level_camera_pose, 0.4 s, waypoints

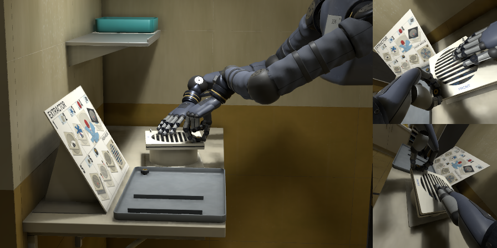R -5 512 2089, -3 98 -20, -54 -19 -82, 29, tips 56 104 74, 27 143 97, 4 153 102, -18 145 97, -40 123 85. L 41 464 1927, -1 100 1, 97 0 26, 20, tips 15 -29 125, 24 -64 126, 7 -64 126, -10 -40 66, -21 -39 60. Camera 563, 0 21 98, 100 -1 0
R499628772497598480446481418029t500500500i500500500m500500500r500500500l500500500 L510616732499600501597500526020t500500500i500500500m500500500r500500500l500500500

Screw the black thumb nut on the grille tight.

R499630773501598482445486418014t500501499m498485514r500498502l500500501 L510616732500600501597500526002t501481493i499509497m499508496r500500497l501500497
